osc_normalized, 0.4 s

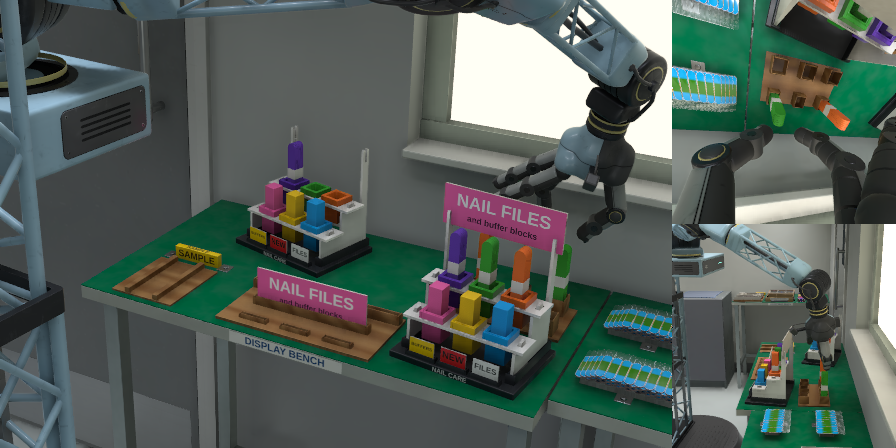R 724 -486 945, 12 24 -96, -24 95 20, 28, tips 0 -27 176, 30 125 157, 0 24 178, -30 125 157. Camera -756 -957 1605, 78 48 -41, 53 -85 2

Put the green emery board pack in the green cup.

[-0.003, -0.001, -0.116, 0.000, 0.000, 0.000, 0.63, 0.000, 0.000, 0.000, 0.000, 0.000, 0.000, 0.000, 0.000, 0.000, 0.000, 0.000, 0.000]
